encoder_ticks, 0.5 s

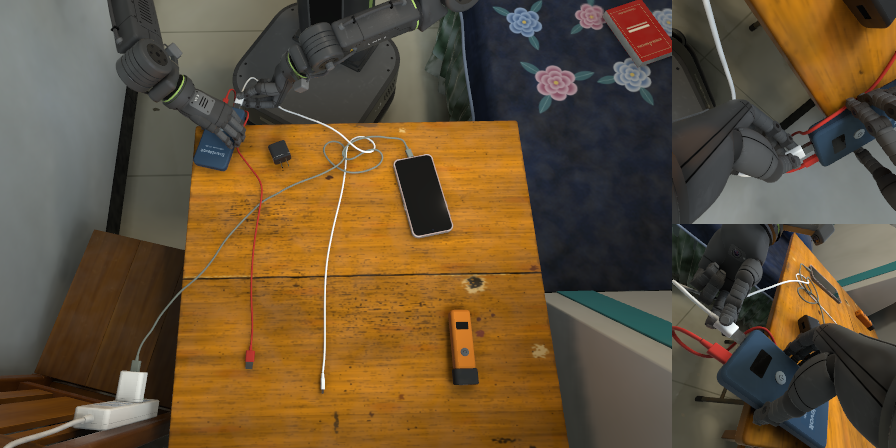R joints 47 3 -59 63 72 -69 -66, 487 98 668, 5 3 -100, -28 96 1, 63, tips 14 0 105, 16 76 106, 2 75 105, -11 76 102, -23 70 92. L joints -14 31 -24 117 38 -44 152, 401 87 661, 62 -78 -7, -1 -10 100, 1, tips 14 -30 104, 19 -45 106, 5 -43 105, -8 -37 47, -18 -35 43. Torso joints 603. Base. Camera 809 559 1551, -29 -17 -94, -51 86 0
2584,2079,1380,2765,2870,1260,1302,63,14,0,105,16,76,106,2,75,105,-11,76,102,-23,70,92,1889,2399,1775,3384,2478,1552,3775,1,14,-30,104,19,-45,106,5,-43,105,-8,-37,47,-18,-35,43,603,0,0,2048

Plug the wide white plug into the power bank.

2585,2078,1378,2763,2869,1259,1303,48,15,46,98,17,49,103,3,60,103,-11,70,102,-23,70,92,1905,2398,1774,3371,2491,1549,3769,0,17,-63,86,15,-26,97,4,-27,95,-9,-36,47,-18,-34,43,603,0,0,2048
